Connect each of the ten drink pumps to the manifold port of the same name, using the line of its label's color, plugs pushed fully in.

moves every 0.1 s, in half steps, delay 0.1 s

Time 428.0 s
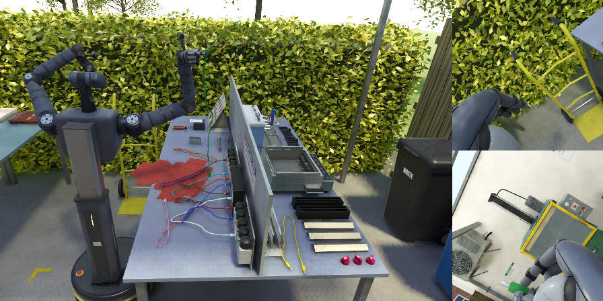C527 R478554595590483459459500409001t518536624i516558625m507546563r489543555l478542550e449640664 L277624739500600500507500400096t515512623i521394624m504394625r487393622l472396602e219615676

B430500500
B433500500
B435500500
B437500500
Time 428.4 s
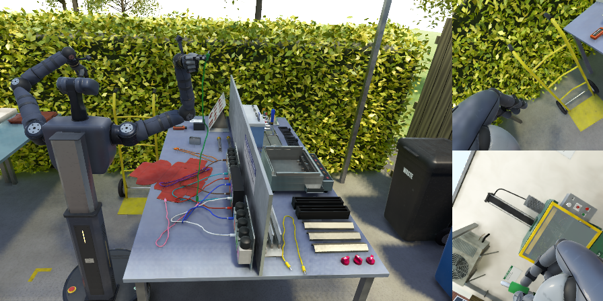C527 R480554568590483459459500409001t518536624i516558625m507546563r489543555l478542550e451640633 L279624712500600500507500400096t515512623i521394624m504394625r487393622l472396602e221615645

B440500500
B444500500
B447500500
B451500500
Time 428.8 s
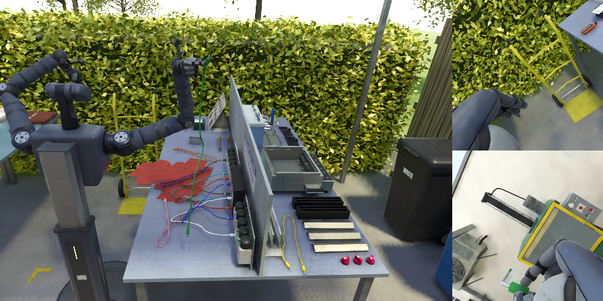C527 R482554537590483459459500409001t518536624i516558625m507546563r489543555l478542550e452640606 L281624681500600500507500400096t515512623i521394624m504394625r487393622l472396602e223615618

B456500500
R499500504 B460500500
B465500500
B470500500
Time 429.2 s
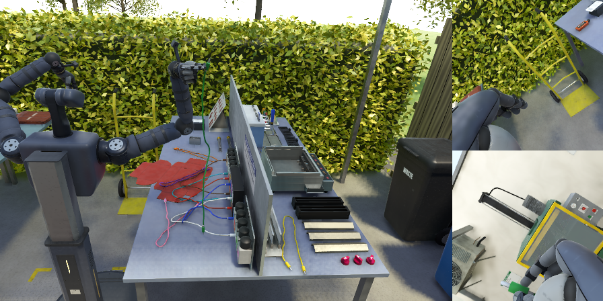C527 R483554517590483459459500409001t518536624i516558625m507546563r489543555l478542550e454640585 L282624661500600500507500400096t515512623i521394624m504394625r487393622l472396602e224615598

B475500500
B479500500
B485500500
B491500500
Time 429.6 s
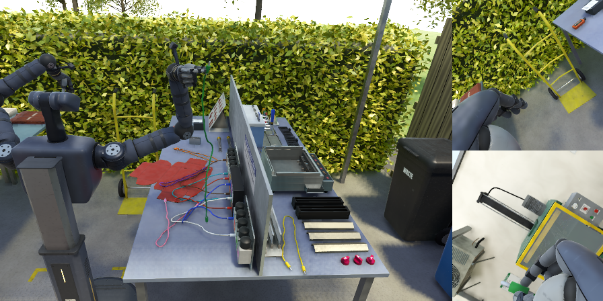C527 R484554505590483459459500409001t518536624i516558625m507546563r489543555l478542550e455640574 L283624649500600500507500400096t515512623i521394624m504394625r487393622l472396602e225615586

hold
hold
hold
hold
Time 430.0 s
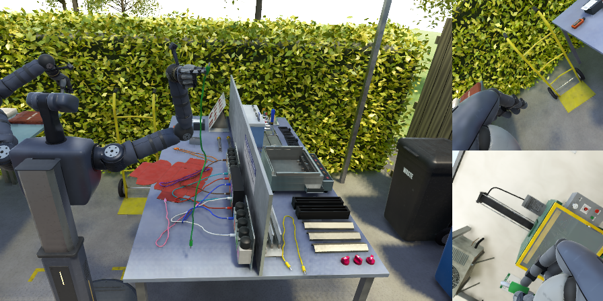C527 R484554503590483459459500409001t518536624i516558625m507546563r489543555l478542550e455640571 L283624647500600500507500400096t515512623i521394624m504394625r487393622l472396602e225615584

hold
hold
hold
hold
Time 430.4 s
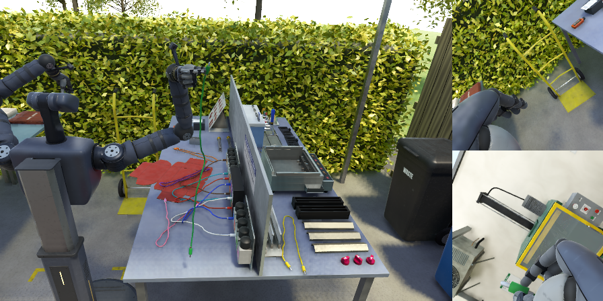C527 R484554503590483459459500409001t518536624i516558625m507546563r489543555l478542550e455640571 L283624647500600500507500400096t515512623i521394624m504394625r487393622l472396602e225615584

hold
hold
hold
hold
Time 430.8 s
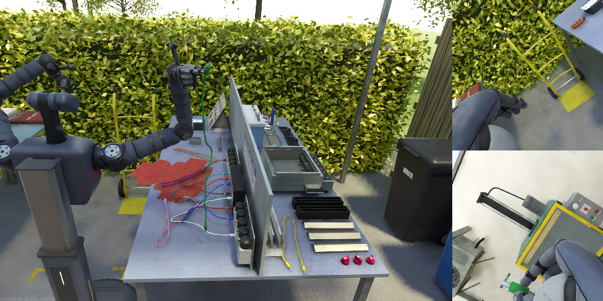C527 R484554504590483459459500409001t518536624i516558625m507546563r489543555l478542550e455640571 L283624647500600500507500400096t515512623i521394624m504394625r487393622l472396602e225615584

hold
hold
hold
hold
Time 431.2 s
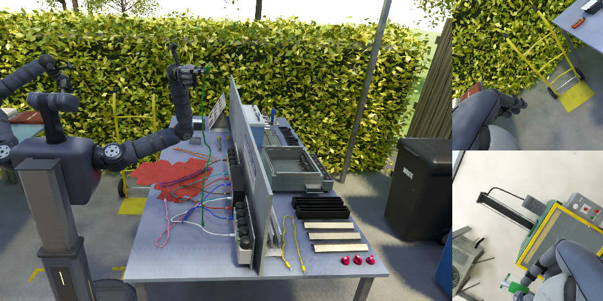C527 R484554503590483459459500409001t518536624i516558625m507546563r489543555l478542550e455640571 L283624647500600500507500400096t515512623i521394624m504394625r487393622l472396602e225615584

R492526499500508500500
R484550497500516500500
R484558497500518500500t502516494i502484493
R485556495500518500500t503520493i503481492e520564469
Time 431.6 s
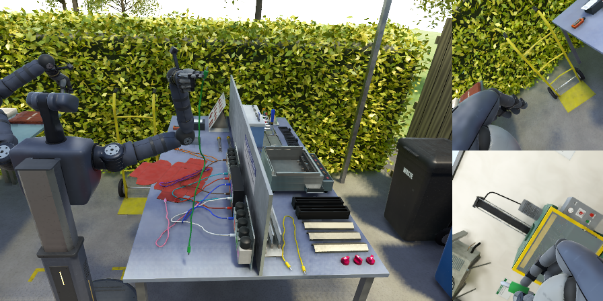C527 R482558503588482456455500411001t518536624i516558625m507546563r489543555l478542550e458647568 L282624647500600500507500400096t515512623i521394624m504394625r487393622l472396602e225615584

R481554495502518500500t503523491i504478490e503554509
R478558498502520500500t503526489i505475488e490554537 Le502502502
R484554501500518502500t504529486i506472485
R492542501501512504500t504532484i506469483
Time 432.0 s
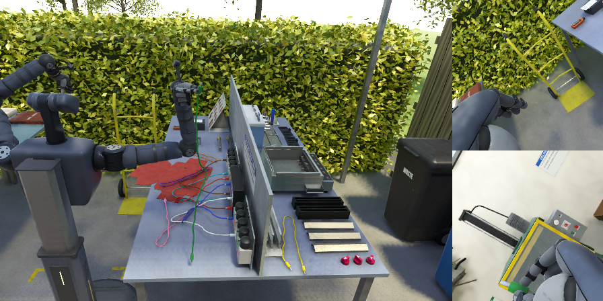C527 R478572501579482442441501419000t518537624i517557625m507546563r489543555l478542550e459660568 L283624647500600500507500400096t515512623i521394624m504394625r487393622l472396602e226616584

R498532498504508503500
R499524494502506502500t503529487i506472486
R499520496502506502500t501521492i504479491m500500499
R498520498502506500500t500514496i502486495
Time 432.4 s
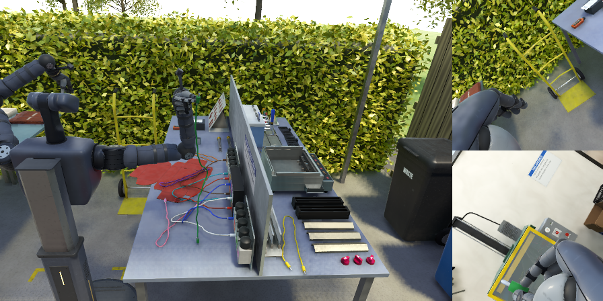C527 R476580501575484436435500424000t519537624i516557624m507546563r489543555l478542550e457666573 L283624647500600500507500400096t515512623i521394624m504394625r487393622l472396602e225616584

R498520500502506500500t500514495
R498520500502506502500
R496528497502506502500m500500501
R493540495504510503500
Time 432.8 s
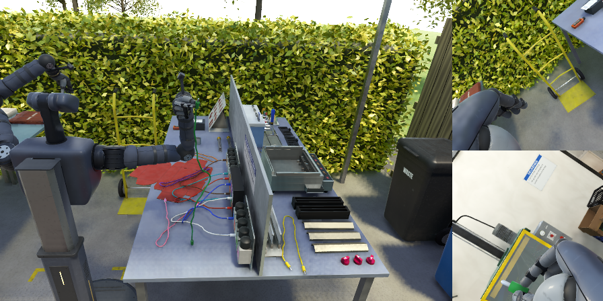C527 R476584501573485433432500426000t518536625i516557625m507546562r489543555l478542550e456670575 L283624647500600500507500400096t515512623i521394624m504394625r487393622l472396602e225616584

R487554494507514505500
R481564493509518506500t501517494i503484493
R479568492509520506500
R479570490509520508500t501520492i504481491
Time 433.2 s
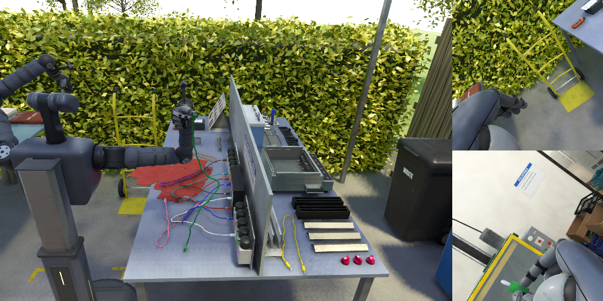C527 R473597499566491425425500434000t518536625i516557625m507545562r489543555l478542550e452677579 L283624647500600500507500400096t515512623i521394624m504394625r487393622l472396602e225616584

R480574488511520508500t501523490i504478490
R478576488515518509500t502527488i504475487
R476578488517518509500t503530486i502471484
R474580485518516511500t505532484i505469483
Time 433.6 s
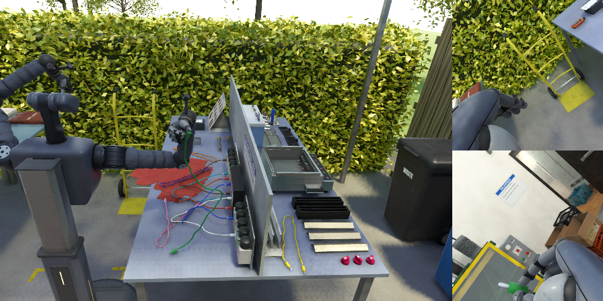C527 R468614496554501416416500446000t517537624i518557625m507546563r489543555l478542550e447686583 L283624647500600500507500400096t515512623i521394624m504394625r487393622l472396602e225616584

R476582486522514512500i506470484
R476584486525514510500t504533484
R478586488525514510500t503530486i506473486
R481586495524510512500t501524490i505477489m500499501r500500501l501500501
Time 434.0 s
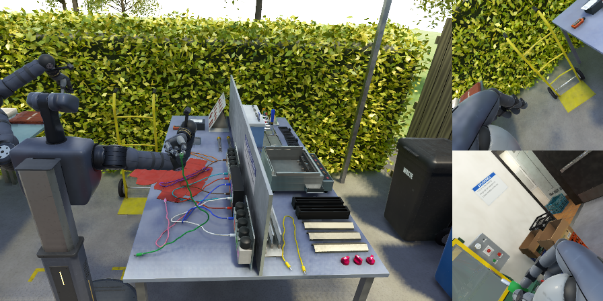C527 R462633493543518412410501456000t519538624i516556624m507546563r489543555l478542550e442691586 L283624647500600500507500400096t515512623i521394624m504394625r487393622l472396602e225616584

R486586508524504512500t500518493i504481492r500499502
R492584523524496512500t499513495i502486494m500499502l501499502e454510541
R498580534524490512500t498507498i499491497m500499503r500499503l501499503e447508546
R499580540524488512500t498504499i494499500m500499504r500499503l500499503e448508542
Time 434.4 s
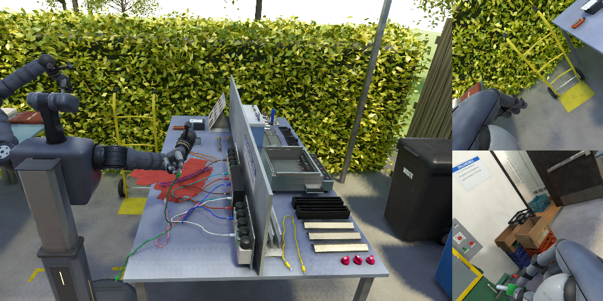C527 R459653495538537415409499459000t518542623i523551623m507545564r490543557l478542552e435695593 L283624647500600500507500400096t515512623i521394624m504394625r487393622l472396602e225616584

R503578543524488512500t500505498i499497499m500500504r500499503l500499503e446508541
R505578543522488512500t500501501i500501502m500500508r500498507l500498506
R508574548521484510500t500501501
R510566559517480509500i500499501
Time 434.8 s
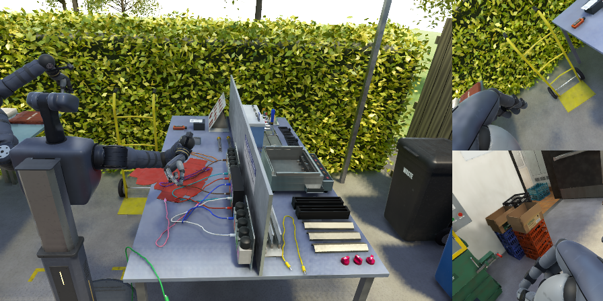C527 R459671505541555427413499450000t515541623i517553624m507544569r490541562l478540556e422697601 L283624647500600500507500400096t515512623i521394624m504394625r487393622l472396602e225615584

R513558567511476508500t501505498i501495498
R514550569507474505500t502518493i503481492m500500498r500501498l501501498
R509530544504484503500t504528487i505472486m500500497r500500497
Rt503519492i503481492m500500497l501501497
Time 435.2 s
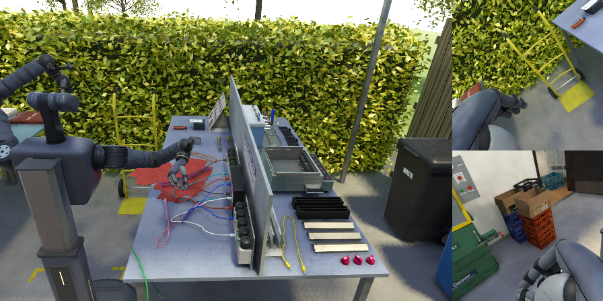C527 R462685519549563441424499436000t515542624i517552625m507544574r490540566l478539559e406701607 L283624647500600500507500400096t515512623i521394624m504394625r487393622l472396602e225616584

R502500498t502509496i500491496m500500497r500500497l501500497
R502500498t502501499i500499499m500500497r500500497l501500498
R500500500m500500497l500500498
Rt502502499m500500497r500501497l500500498
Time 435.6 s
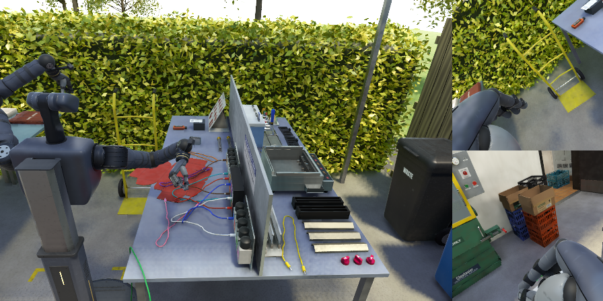C527 R462686521550564442425499434000t513542624i517552625m507544569r490540562l479540556e404701607 L283624647500600500507500400096t515512623i521394624m504394625r487393622l472396602e225616584

Rr500501498l500501499
Rm500500499r500501499
Ri501498500m500500501
Rr500500501l500500501
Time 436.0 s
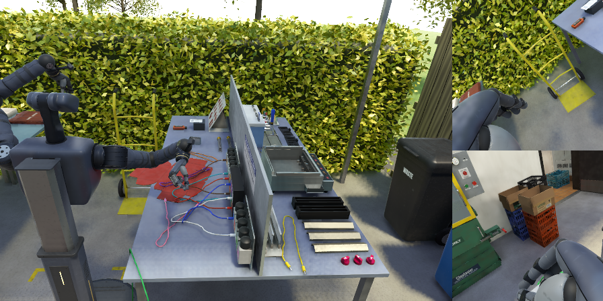C527 R462686521550564442425499434000t514541623i517553625m507544567r490541559l479541554e404701607 L283624647500600500507500400096t515512623i521394624m504394625r487393622l472396602e225616584

hold
hold
hold
hold
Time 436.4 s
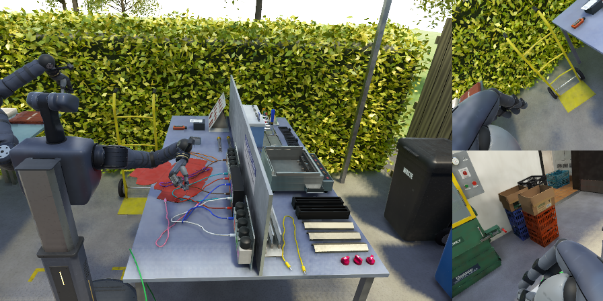C527 R462686521550564442425499434000t514541623i518553626m507544568r490541560l478541555e404701607 L283624647500600500507500400096t515512623i521394624m504394625r487393622l472396602e225616584

hold
hold
Ri500497499
hold
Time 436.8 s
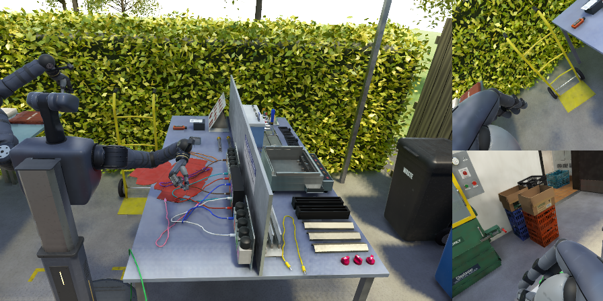C527 R462686521550564442425499434000t514541623i518553626m507544568r490541560l478541555e404701607 L283624647500600500507500400096t515512623i521394624m504394625r487393622l472396602e225616584

hold
hold
hold
hold
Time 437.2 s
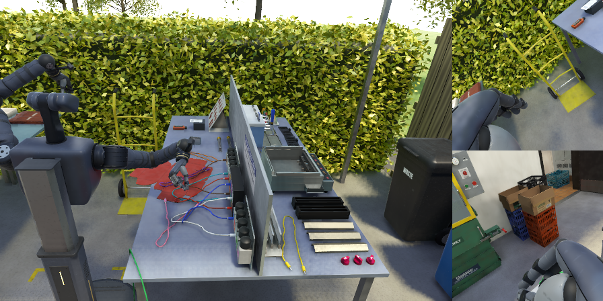C527 R462686521550564442425499434000t514541623i518553626m507544568r490541560l478541555e404701607 L283624647500600500507500400096t515512623i521394624m504394625r487393622l472396602e225616584

hold
hold
hold
hold
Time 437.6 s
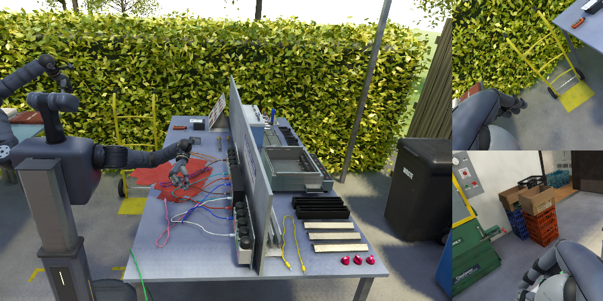C527 R462686521550564442425499434000t514541623i518553626m507544568r490541560l478541555e404701607 L283624647500600500507500400096t515512623i521394624m504394625r487393622l472396602e225616584

hold
hold
hold
Rt501503499
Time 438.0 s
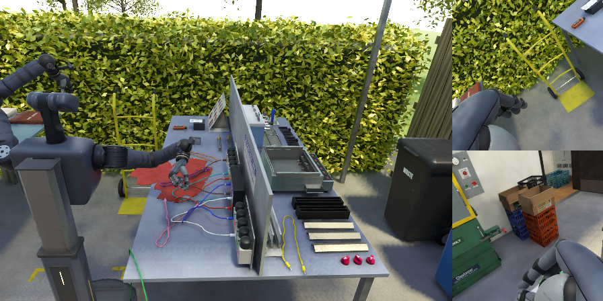C527 R462686521550564442425499434000t514541623i518553626m507544568r490541560l478541555e404701607 L283624647500600500507500400096t515512623i521394624m504394625r487393622l472396602e225616584

hold
hold
hold
hold
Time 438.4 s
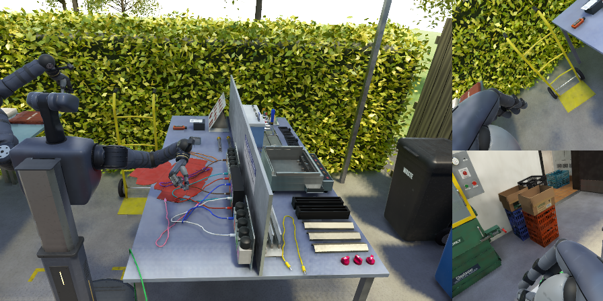C527 R462686521550564442425499434000t514541623i518552626m507544568r490541560l478541555e404701607 L283624647500600500507500400096t515512623i521394624m504394625r487393622l472396602e225616584

hold
hold
hold
hold
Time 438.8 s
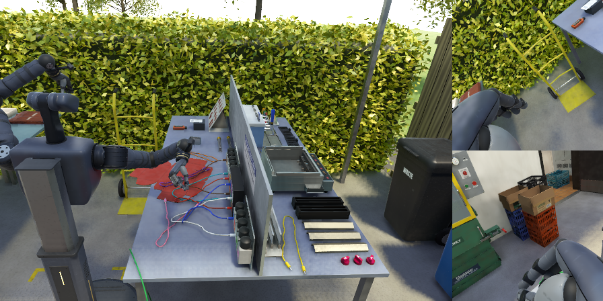C527 R462686521550564442425499434000t514541623i518552626m507544568r490541560l478541555e404701607 L283624647500600500507500400096t515512623i521394624m504394625r487393622l472396602e225616584

hold
hold
hold
hold
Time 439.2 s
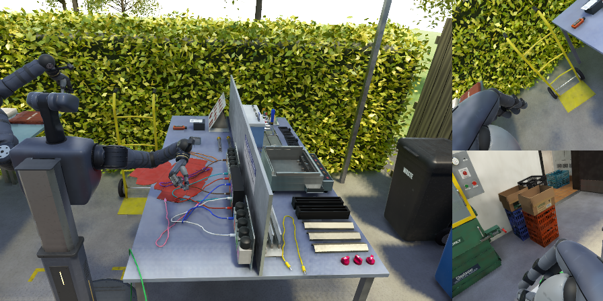C527 R462686521550564442425499434000t514541623i518552626m507544568r490541560l478541555e404701607 L283624647500600500507500400096t515512623i521394624m504394625r487393622l472396602e225616584

hold
hold
hold
hold
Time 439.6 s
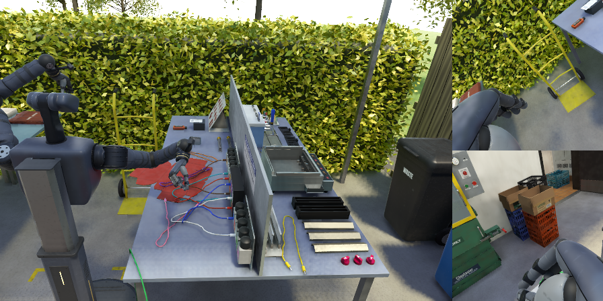C527 R462686521550564442425499434000t514541623i518552626m507544568r490541560l478541555e404701607 L283624647500600500507500400096t515512623i521394624m504394625r487393622l472396602e225616584

hold
Ri500497499
hold
hold
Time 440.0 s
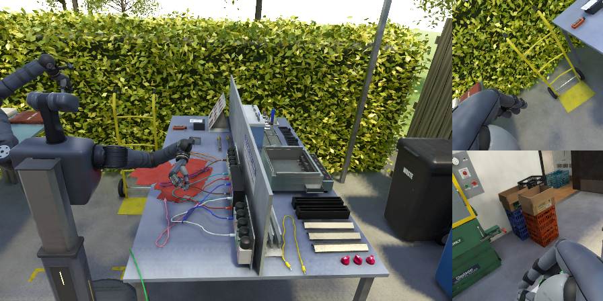C527 R462686521550564442425499434000t514541623i517552626m507544568r490541560l478541555e404701607 L283624647500600500507500400096t515512623i521394624m504394625r487393622l472396602e225616584

hold
hold
hold
hold
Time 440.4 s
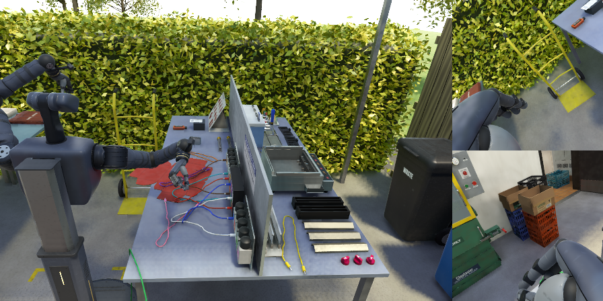C527 R462686521550564442425499434000t514541623i517552625m507544568r490541560l478541555e404701607 L283624647500600500507500400096t515512623i521394624m504394625r487393622l472396602e225616584

hold
hold
hold
hold
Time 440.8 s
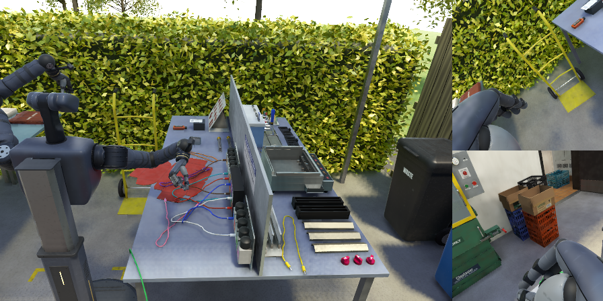C527 R462686521550564442425499434000t514541623i517552625m507544568r490541560l478541555e404701607 L283624647500600500507500400096t515512623i521394624m504394625r487393622l472396602e225616584

hold
hold
hold
hold
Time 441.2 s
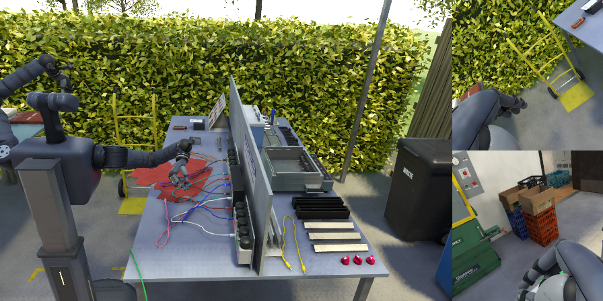C527 R462686521550564442425499434000t514541623i517552625m507544568r490541560l478541555e404701607 L283624647500600500507500400096t515512623i521394624m504394625r487393622l472396602e225616584

hold
hold
hold
hold
